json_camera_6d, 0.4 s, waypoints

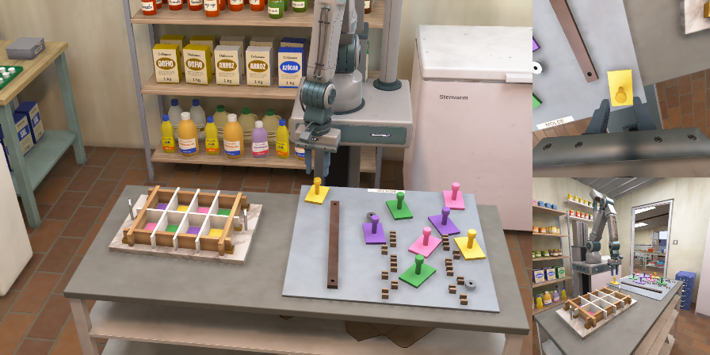R 137 -20 1733, 3 84 53, -94 -16 30, 35. Base. Camera 1009, -3 -84 -54
{"arm": {"position": [0.137, -0.020, 1.733], "rotation": [-0.336, 0.513, -0.790, -0.941, -0.155, 0.300], "gripper": 0.035}, "base": [0.000, 0.000, 0.000]}

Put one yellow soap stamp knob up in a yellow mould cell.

{"arm": {"position": [0.138, 0.007, 1.749], "rotation": [-0.336, 0.513, -0.790, -0.941, -0.155, 0.299], "gripper": 0.035}, "base": [0.000, 0.000, 0.000]}
